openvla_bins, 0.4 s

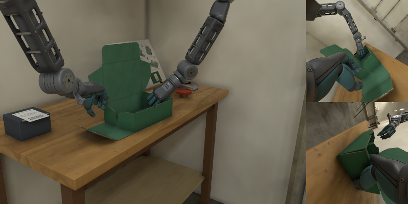R 7 23 1267, -45 64 62, -62 27 -74, 4, tips 13 39 123, 21 58 124, 4 58 124, -13 58 121. L -190 26 956, 0 71 70, -56 58 -59, 28, tips 16 -25 125, 21 -68 125, 4 -68 125, -13 -69 121. Base. Camera 419, 1 -95 -30

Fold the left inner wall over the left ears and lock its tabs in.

128 128 128 128 128 128 0 128 128 128 128 128 128 128 128 128 128 128 128 102 159 113 140 159 77 76 128 128 128 128 128 128 128 128 128 128 128 128 128 128 128
